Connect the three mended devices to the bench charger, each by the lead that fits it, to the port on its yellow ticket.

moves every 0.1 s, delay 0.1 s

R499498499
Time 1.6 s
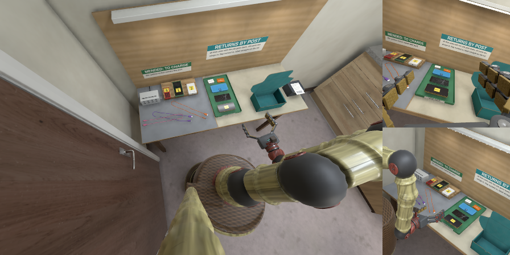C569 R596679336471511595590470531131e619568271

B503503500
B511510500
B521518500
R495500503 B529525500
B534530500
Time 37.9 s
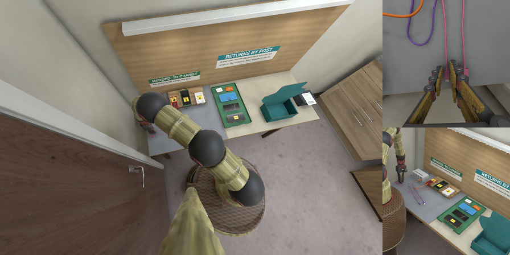C569 R423753343500600500515500401012e471597307

R501500498
hold
hold
hold
hold
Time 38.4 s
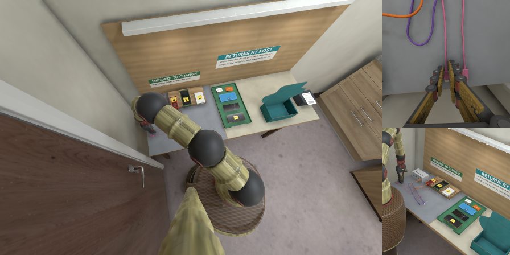C569 R423754343500600500515500401010e470598307

hold
hold
R502492499
R504482501
R513469507500503501500
R526462511500507500500
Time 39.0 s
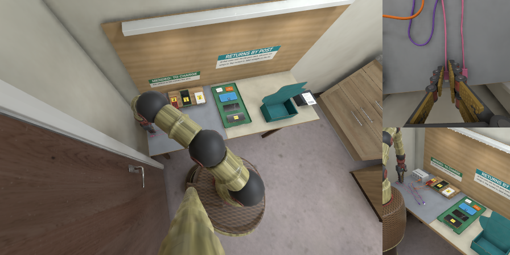C569 R424749344500600500515500401010e474591307

R537463516500512500500
R543470520500516499500
R545478522499518499500
R546483523499519499500
R547488523500520499500
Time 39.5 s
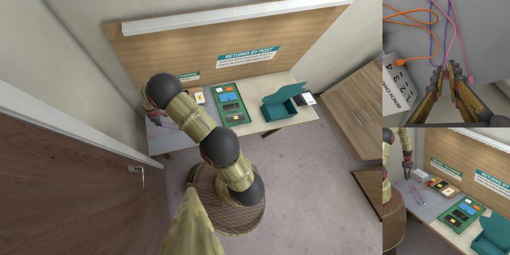C569 R442735353499600500492500400010e485579311

R548492523500521499500
R548495523500522499500
R548497523501523499500
R546501523501524499500
R544504522500525499500
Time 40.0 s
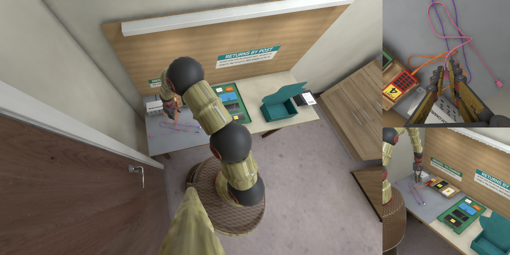C569 R467731366499600499453499411010e500574319

R542508522500527499500
R540511522501528499500
R536514521501528499500
R531516520501528500500
R523518517500527500500
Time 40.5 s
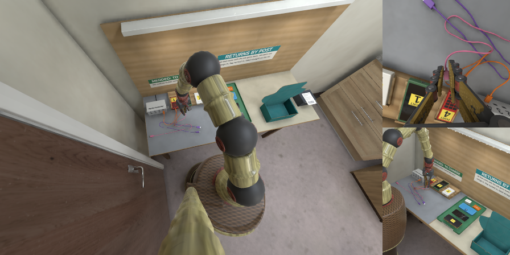C569 R490738380500600499414499450010e514580331

R515516515501523500500
R507512512501514499500
R503507509501506499500
R501502505
hold
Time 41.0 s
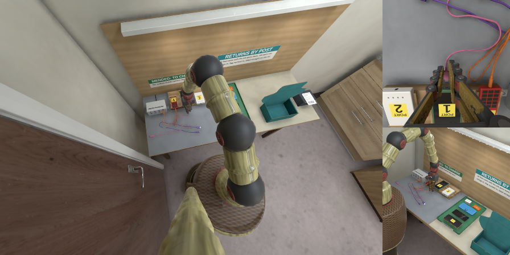C569 R495745387500600499403500476010e516587335

hold
hold
R500498499
R499497501
R498496503
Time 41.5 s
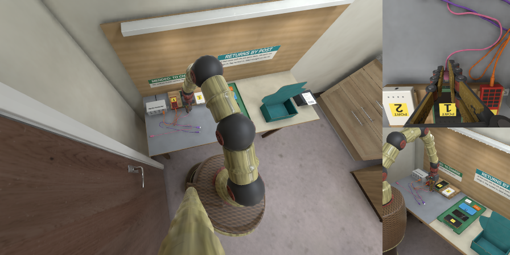C569 R495746387500600500403500476010e516587335

R499496504
R499498504
R500498504
R500498504
R500498504
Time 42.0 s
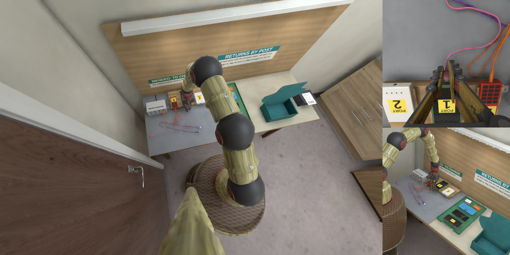C569 R495745390500600500403500476010e516588336

R499498504501500501500
R499497505
R499496507502500501500
R498495509503500501500
R498494509504500501500
